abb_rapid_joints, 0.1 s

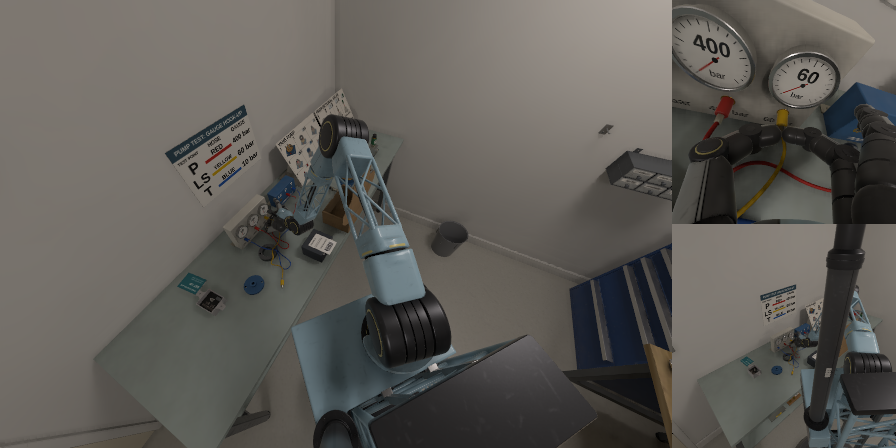R joints 9 70 22 108 -23 -47 53, 822 222 53, 73 46 -50, 64 -73 26, 0, tips 0 -15 160, 30 100 174, 0 8 162, -30 98 175. Torso joints 693. Base. Camera 9 176 986, 56 -23 -80, -38 -93 0
MoveAbsJ [9.3,69.6,21.5,107.6,-22.8,-46.9,53.1], vmax, fine, tool0;
g_MoveTo 0.0;
Set_thumb [0.0,-15.4,159.6];
Set_index [30.3,99.6,174.2];
Set_middle [0.0,7.6,161.6];
Set_ring [-30.3,98.5,174.7];
Set_torso [693.2];
Set_base [0.0,0.0,0.0];

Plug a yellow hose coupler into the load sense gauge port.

MoveAbsJ [9.4,69.6,21.5,107.8,-22.9,-46.9,53.1], vmax, fine, tool0;
g_MoveTo 13.5;
Set_thumb [0.0,-20.9,158.0];
Set_index [30.3,119.0,161.8];
Set_middle [0.0,18.7,159.9];
Set_ring [-30.3,123.9,157.9];
